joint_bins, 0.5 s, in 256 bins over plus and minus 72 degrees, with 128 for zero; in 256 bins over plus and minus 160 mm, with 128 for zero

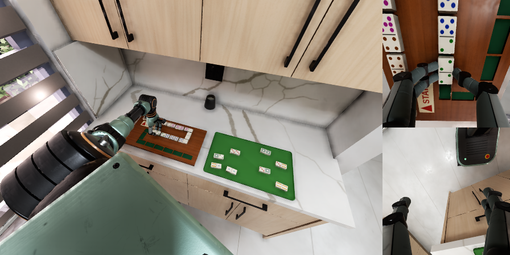R joints -34 7 140 0 -106 -83, 228 -271 119, 0 -10 -99, 5 99 -10, 126, tips 0 -75 146, 12 74 147, -12 74 147. L joints 14 44 56 43 -79 -4, 428 601 39, 0 0 -100, -94 -33 0, 23, tips 0 19 146, 12 -21 147, -12 -20 147. Torso joints 945. Base. Head 40 50. Camera 111 52 783, 49 42 -76, 64 -77 0

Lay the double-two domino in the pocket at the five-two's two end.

128 128 128 128 128 128 255 128 128 128 128 128 128 128 128 128 128 128 128 128 128 128 16 128 132 130 128 126 129 128 125 129 128 128 128 128 128 128
